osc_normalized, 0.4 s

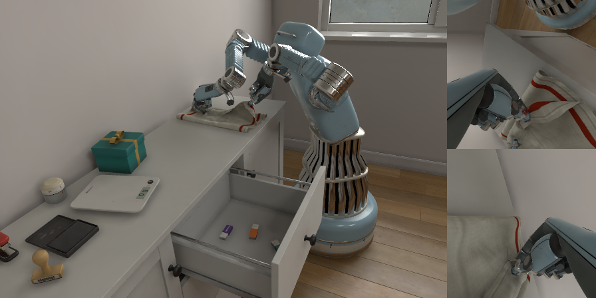R 644 -3 252, -13 -48 -87, 96 -29 1, 0, tips 17 74 127, 19 89 126, 7 69 67, -10 65 58, -22 63 51. L 448 103 296, 82 20 -53, 23 73 64, 0, tips 18 -81 126, 18 -96 127, 7 -71 80, -9 -65 58, -22 -62 51. Camera 698 1405 806, -8 -88 -48, -99 13 -7

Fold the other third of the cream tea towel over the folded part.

[0.000, 0.000, 0.109, 0.000, 0.000, 0.000, 1.00, 0.000, 0.000, 0.000, 0.000, 0.000, 0.000, 0.000, 0.000, 0.000, 0.000, 0.000, 0.000, 0.000, 0.000, 0.000, 0.000, 0.000, 0.000, 0.000, 0.000, 0.000, 1.00, 0.000, 0.000, 0.000, 0.000, 0.000, 0.000, 0.000, 0.000, 0.000, 0.000, 0.000, 0.000, 0.000, 0.000, 0.000]
